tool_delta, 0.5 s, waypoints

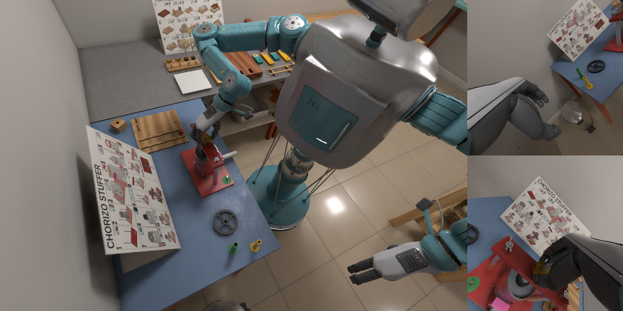R -32 621 478, -1 100 0, -88 0 -48, 26, tips 15 26 124, 21 67 125, 3 68 125. L 365 539 66, 0 100 0, 94 0 35, 52, tips 15 -13 124, 21 -80 125, 4 -80 125. Base. Camera 840, 8 83 55, 99 -10 0

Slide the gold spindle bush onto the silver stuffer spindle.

R500500511500500500485t501522493i499487496m501492497 L500500500500500500499t500500500i500499500m500499500 B500500500
